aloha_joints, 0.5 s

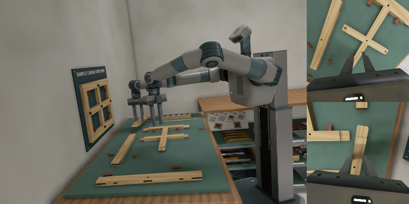R joints 87 27 -82 61 84 -94 -30, 773 -244 915, 1 -1 -100, 90 -44 1, 39. L joints 113 19 -123 76 -62 73 157, 709 131 974, 0 0 -100, -94 -35 0, 33. Torso joints 656. Base. Camera 926 1334 1314, -17 -97 -17, -97 19 -12
[1.980, 0.325, -2.145, 1.335, -1.076, 1.268, 2.745, 0.26, 1.517, 0.466, -1.432, 1.063, 1.461, -1.639, -0.521, 0.31, 0.656, 0.000, 0.000, 0.000]

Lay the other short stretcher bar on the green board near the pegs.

[1.978, 0.324, -2.146, 1.334, -1.078, 1.266, 2.745, 0.26, 1.483, 0.692, -1.377, 1.583, 1.504, -1.708, 0.632, 0.00, 0.658, 0.000, 0.000, 0.000]
